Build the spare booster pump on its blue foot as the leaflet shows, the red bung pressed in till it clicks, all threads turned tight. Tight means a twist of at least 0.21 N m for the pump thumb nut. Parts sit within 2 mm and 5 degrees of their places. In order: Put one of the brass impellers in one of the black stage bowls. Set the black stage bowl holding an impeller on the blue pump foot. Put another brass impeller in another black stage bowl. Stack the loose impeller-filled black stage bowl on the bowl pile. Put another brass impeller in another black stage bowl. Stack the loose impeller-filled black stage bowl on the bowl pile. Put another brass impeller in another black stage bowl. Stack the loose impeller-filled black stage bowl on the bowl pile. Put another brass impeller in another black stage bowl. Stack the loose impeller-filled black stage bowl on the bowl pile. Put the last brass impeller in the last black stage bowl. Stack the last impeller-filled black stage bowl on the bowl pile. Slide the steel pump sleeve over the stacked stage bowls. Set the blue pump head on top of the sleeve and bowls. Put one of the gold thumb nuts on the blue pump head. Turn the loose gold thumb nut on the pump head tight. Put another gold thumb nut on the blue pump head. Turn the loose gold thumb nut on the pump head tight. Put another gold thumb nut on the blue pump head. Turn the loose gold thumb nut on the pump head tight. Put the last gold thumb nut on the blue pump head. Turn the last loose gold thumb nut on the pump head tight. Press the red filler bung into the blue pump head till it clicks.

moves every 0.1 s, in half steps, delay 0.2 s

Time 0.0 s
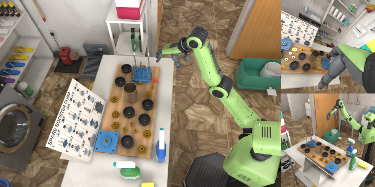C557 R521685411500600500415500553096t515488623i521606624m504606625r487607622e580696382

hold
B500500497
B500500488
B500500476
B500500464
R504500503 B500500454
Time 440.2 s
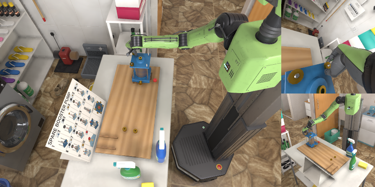C557 R471745492519597514441500581010t511530623i517565625m506544565r490541557e552703470

R505502502495526507500
R508502503496520504500t508524491i501477491m500501499r500502499
R508502503497514504500
hold
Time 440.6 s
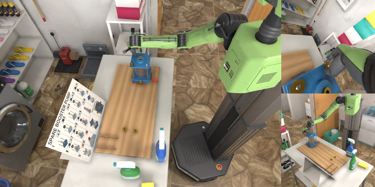C557 R471745491513599506460500592009t513531623i518565625m506545563r490542556e549703469

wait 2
R502498499500500500500
hold
Rt509523491
hold
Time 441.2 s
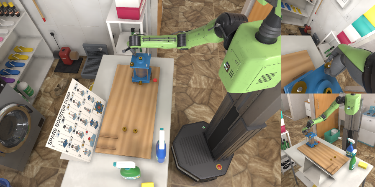C557 R471745491512599505462500592009t513531623i517565625m506545562r490544555e549703469

hold
R502498499500500500500
hold
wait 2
R502498499500500500500
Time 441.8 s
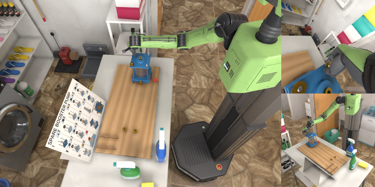C557 R471745491512599505461500592008t515532623i517565625m506545562r490544555e549703469

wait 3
Rt504516495i501484495
Rt501505499i500495499
Rt500499500i500501500
Rt501498500i501502500
Rt501497500i501503500
Rt500496500i500503500
R500500500t500497500
hold
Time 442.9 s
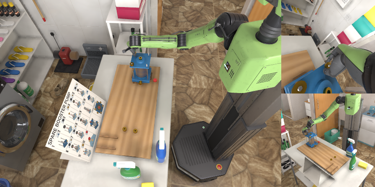C557 R471745491512599505461500592013t516529623i517569625m506545562r490544555e549703469

Rt500496500i499500500m500499505r500498504
Rt500496501i499501500m500499506r500499505
Rm500500506r500499505
Rm500500506r500499506
Rt500499500m500499505
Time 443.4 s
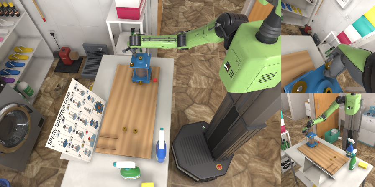C557 R471745491512599505461500592018t515524624i516570625m506544566r490542559e549703469

Rm500500502r500498504
R503500501500506500500t500499500m500500502
R504500504498508501500m500500501
R504500503499508503500
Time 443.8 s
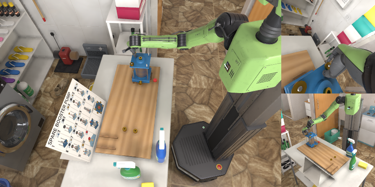C557 R471745491512599505462500592020t515522624i516571625m506544572r490540565e549703469

R501498502
hold
Rm500500501
hold
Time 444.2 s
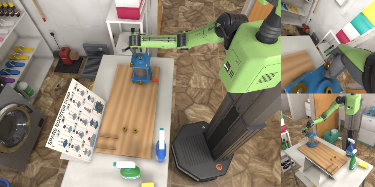C557 R471745492511599504466500594021t515522624i516571625m506544573r490540565e549703469

hold
R503500501500502500500
R505500502499504498500t500504500i500497500r500500501
R504500503t500512500i500489500
R501500502500500500500i500489500
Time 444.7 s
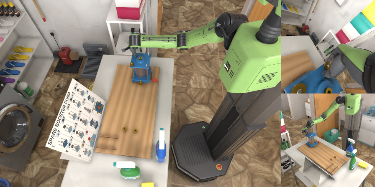C557 R472745492511599504467500594021t515522624i516571625m506544574r490540565e549703469

Rt500503499i500497499
Rt501511496i501490496m500500498r500501498
Rt502521492i503480492m500500497r500500497
R500500500500502500500t503525491i504476491
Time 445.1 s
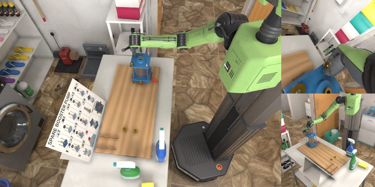C557 R472745492512599504467500595012t515528624i515566626m506544574r490540566e549702469

R502498499499506503500t502524491m500500497r500500497
R502498499498512505500t502525491i504476491m500500497r500500497
R501498502498520510500m500500497r500500497
R503498501497528513500m500500497r500500497
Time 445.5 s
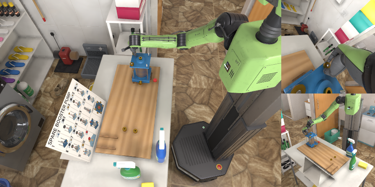C557 R472745492511599503470500596010t515530624i517564625m506544570r490540563e549703469

R504498500497530517500
R504498500498530519500t505525491m500500497r500501497
R506498499498530519500
R506498499499528521500t509525491m500500497r500501498
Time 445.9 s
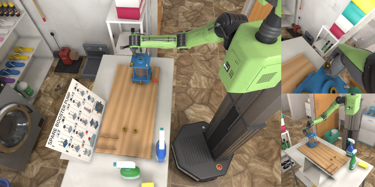C557 R472745492498600500492500600009t511530623i516564625m507544566r490541559e549703469

R506498499500522522500
R508498498502518521500t511525491m500501498r500501499
R508498498502512517500
R506500499501506511500
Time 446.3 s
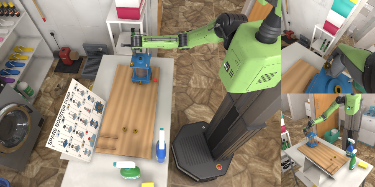C557 R472745492485599501508500600009t509530623i517564625m507544564r490542557e551703470

Rt513525491i502477491r500501499
hold
hold
R502498499500500500500t514526491
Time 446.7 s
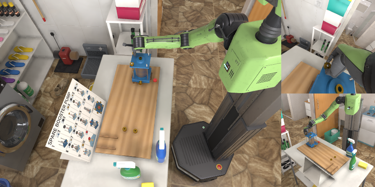C557 R472745492478597503511500599010t509530623i516564625m507545563r490543556e554704471

hold
Rt516526490i504477491
hold
R500498500500500500500
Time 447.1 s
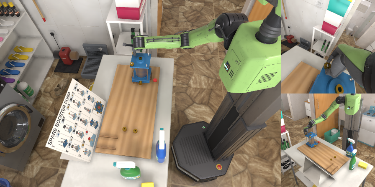C557 R472745492478597502510500599010t509530623i515564625m507545563r490543556e554704471

hold
R498498501
Rt515526490
Rt512518495i501482494
Rt504505499i500495499
Rt500499500i500501500
Rt500498500i500502500
Rt501497500i500503500
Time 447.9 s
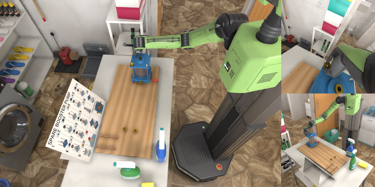C557 R472745492478597502510500600011t510529624i518565625m507545563r490543556e554704471

Rt501495500i500504500m500500501r500500501
Rt504494500i499505500m500499505r500498505
Ri498503500m500498507r500497506
Rt503498501i498502500m500498508r500497507
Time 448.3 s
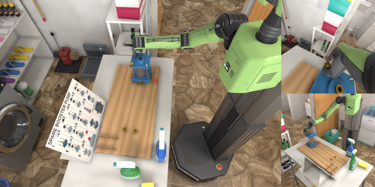C557 R472744492478597502510500599016t511526624i518568625m507545563r490543556e554704471

Rm500500506r500499506
Rm500501504
Rt501501500
Ri499500500
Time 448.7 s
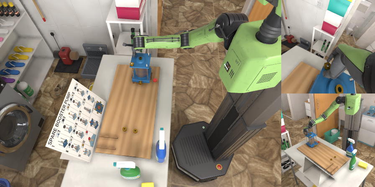C557 R472744492478597503510500599021t514521624i516571625m507543572r490540564e554704471

R502496499500502500500t501498500i499502500m500500501
R501482497500508500500
R499466489500508500500
R492452466497496499500
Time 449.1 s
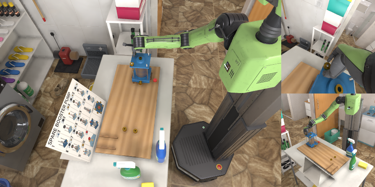C557 R472744492478597503512500599022t515521624i515572625m507544574r490540566e554704471

R484444443497482499500
R484444429497472499500
R485450427497466499500
R486460429499464498500
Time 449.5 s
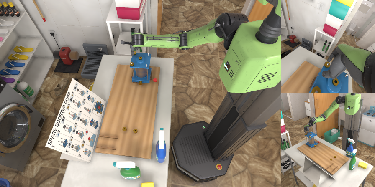C557 R470733484478598500506501600024t515520624i515573625m507544574r490540566e551703470

R487470430499464498500
R484484434498464496500
R482498437498464496500
R478512439498464496500
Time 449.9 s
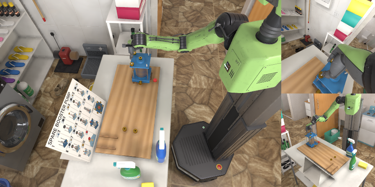C557 R467725467481598492476503597024t515520624i515573625m507544574r490540566e549706464

R476522443497464495500
R473530442497464495500
R472538440497464495500
R472546440497466495500
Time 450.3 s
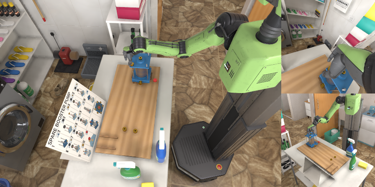C557 R463728456487598487454505588024t515520624i515573625m507544574r490540566e548709459

R471552438497466495500
R474558435498464496500
R475560432498464496500
R478562430496466497500
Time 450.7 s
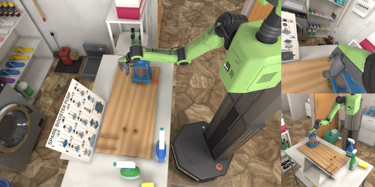C557 R458739443495598483432509573024t515520624i515573625m507544574r490540566e546713449

R480560425497466499500
R483560421498464501500
R485558418498464501500
R491556415499464503500
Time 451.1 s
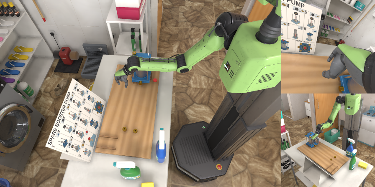C557 R453752428502598481416512552024t515520624i515573625m507544574r490540566e545715438

R493554411499464503500
R498552407500464504500
R499548404498466505500
R504546402499466507500
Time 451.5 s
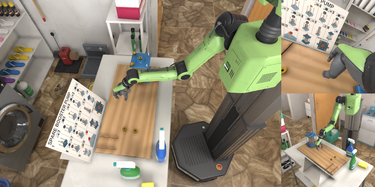C557 R451764409506598482405511528024t515520624i515573625m507544574r490540566e545717426

R506542401500466509500
R509536399500466509500
R511532402500468509500
R513524419500474509500
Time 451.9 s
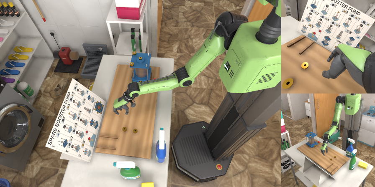C557 R452774388506598483400506502024t515520624i515573625m507544574r490540566e545716415

R511518438501482506500
R508510462499490503500
R503504480499496503500
hold
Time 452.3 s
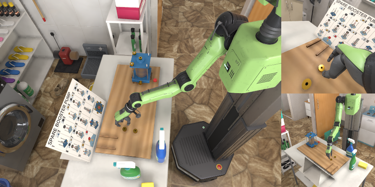C557 R454779373503599485401501485024t515520624i515573625m507544574r490540566e545715406

R501500497500500500500
hold
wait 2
R500518500
R500536500
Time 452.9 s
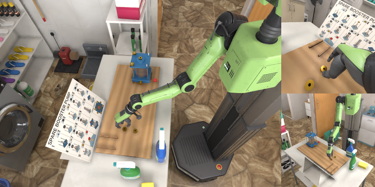C557 R455779371503599484401500484024t515520624i515573625m507544574r490540566e545715404

R500542500
R500536500
R501524502
R500510500
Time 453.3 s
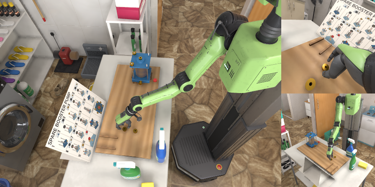C557 R455785371503599485401500484024t515520624i515573625m507544574r490540566e543714404

R500504500
hold
hold
Rt500505500i500495500
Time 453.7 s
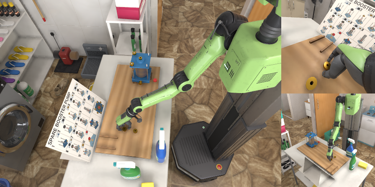C557 R455788371503599485401500484024t515520624i515573625m507544574r490540566e542713404

Rt500506500
Ri500494500
Rt500505500i500494500
Rt500505500i500494500
Rt500505500
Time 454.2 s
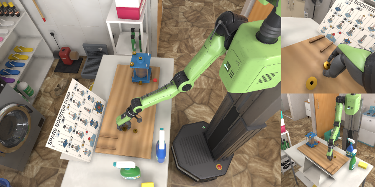C557 R455788371503599485401500484017t515524625i515568626m507544574r490540566e542713404

Rt500503499i500497499
Rt500507498i501493498m500500499r500500499
Rt501511497i502489497m500500497r500500497
Rt501512497
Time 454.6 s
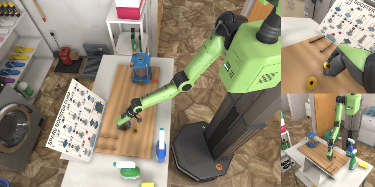C557 R455788371503599485401500484013t515526625i515565626m507544574r490540566e542713404

Rm500500497r500500497
Rm500500497r500500497
Ri501490497m500500497
R500498500m500500497r500500497
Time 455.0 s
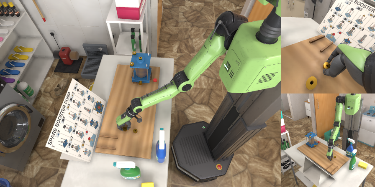C557 R455788371503599485401500484012t515527624i516563625m507544571r490540562e542713404

R498486501
R499474507499502498500m500500497r500501497
R500468536498510496500t500508498i501493498m500500497
R503470568498520492500t500505499i501496499r500501499
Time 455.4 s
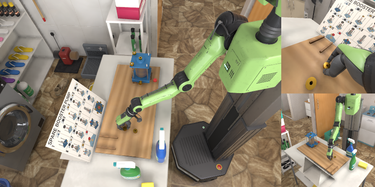C557 R455787371503599485401500484012t516527624i515563625m507544568r490540559e542713404

R508472590499528489500r500501501
R511472602499532489500t500506499i501494499m500500501
R517472604499534489500t500505499
R520470602500536491500t500506499
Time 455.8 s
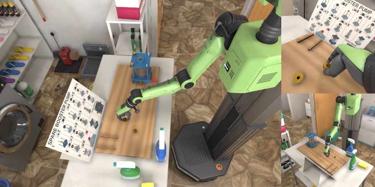C557 R456780387506598483400506500012t515527624i515564625m507544565r490542558e547717411

R523466598500536491500t501507499i501492498
R526462596501536493500t501509498i501491497m500501499r500501499
R530460595502536495500i501490497m500501498r500501498
R533458591502536495500t501511498i502489497
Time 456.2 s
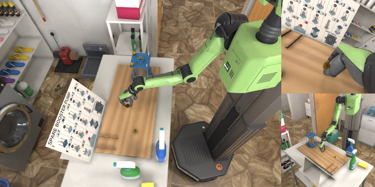C557 R461772410507598480405513530012t515527624i515564626m507544566r490542558e554721427

R536452585503536496500t501512497m500500498
R541448580503536496500i502489497
R545444576504536498500t501511497r500500499
R547442570504536500500t501510498i501489497
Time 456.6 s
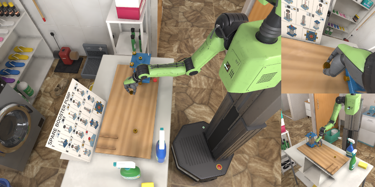C557 R468763427505598480416515552012t516528624i516564626m507545564r490543557e558721437

R549440565505534502500
R551440561505534502500t501509498i501490497
R555440555506536504500
R555442551506536504500i501491498
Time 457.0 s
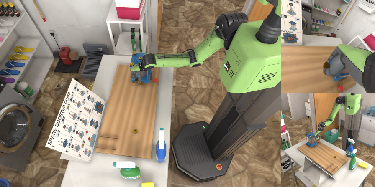C557 R478751442499599483432512572012t516527625i516564626m507545563r490543556e564719450

R551448548507534505500t501509498i501492498r500500501
R548454545507534505500t500508498m499500501
R539468545506536504500i501492498
R528482546504534504500t500507498i501493498r500500501
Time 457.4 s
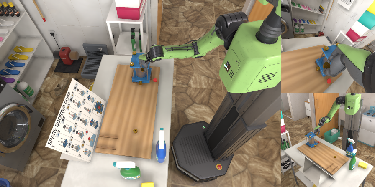C557 R489739453491599489453506588012t516527625i515564626m507545563r490543556e570714463

R514498540504528503500m500500502r500499501
R504510534503522501500t500505499i500494499r500499502
R498512523502514499500m500499503r500499502
R497506513502508499500
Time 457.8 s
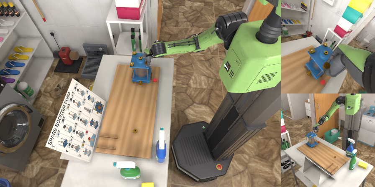C557 R494736462486599494474502597012t516527624i515564626m506545564r490542557e572710470

Ri501494498m500500502r500500502
hold
hold
R500500500500500500500
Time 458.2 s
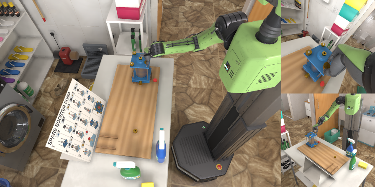C557 R493738464486599496480501598012t515527625i515564626m506544567r490542560e571709471

hold
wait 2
R502502499501496502500
R502504499501492502500
R502506499503488501500
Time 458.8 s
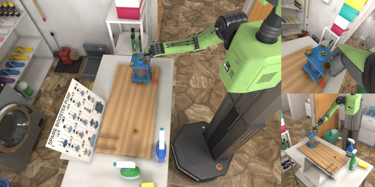C557 R493738465486599496479501598012t515527625i515564625m506544567r490542560e571709471

R501508497501488502500
R501510497501490502500
R502510499501492502500
R500508500
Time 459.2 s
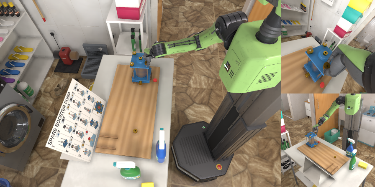C557 R493740464485599496471500596012t515527625i515564625m506544567r490542560e574709473

R500506500500496500500
hold
hold
hold
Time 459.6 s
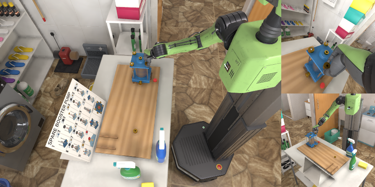C557 R493741464484599495468499595012t515527625i515564625m506544567r490542560e576709473

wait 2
R500508500500496500500
R500516500500494500500
R500514500500494500500
R501508497500496500500t500505499i500496499
Rt500502500i500499500
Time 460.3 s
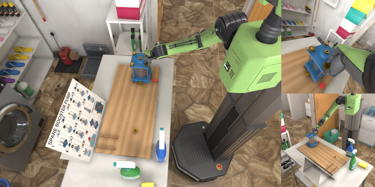C557 R493743465485599495465499594012t515527625i515564625m506544567r490542560e577709473

R500502500t500499500i500501500
Rt500498500i500502500
Rt500496500i500503500
Rt500496500i500504500
Ri500505500m500500502r500499503
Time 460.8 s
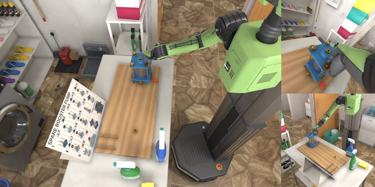C557 R493744464485599495464499593016t515525625i515566626m506544567r490542560e577709473

Rt500499500m500499504r500499504
Rm500499505r500499504
Rr500499503
Rm500500502
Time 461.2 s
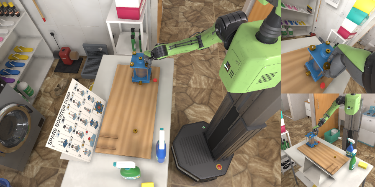C557 R493744464485599495464499593020t515522625i515571626m506543570r490541563e577709473

Rm500501502
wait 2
R499498498502496495500m500500501
R498498496504492489500
R496498497505488484500
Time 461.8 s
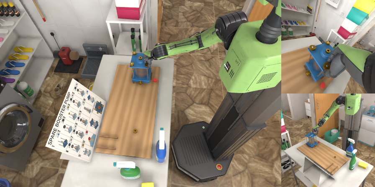C557 R493744464485599495464499593021t515522625i515571626m506544574r490540566e577709473

R496496497507484483500
R499498498506484486500
R499498498505486488500
R504498494502488495500
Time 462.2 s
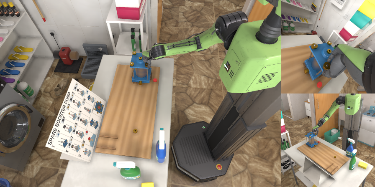C557 R493743464497600498455500589020t515522625i515571626m506544574r490540566e574710471

R512498487500490500500
R524498486500494500500
R532498488
R534500487500496500500i500495499
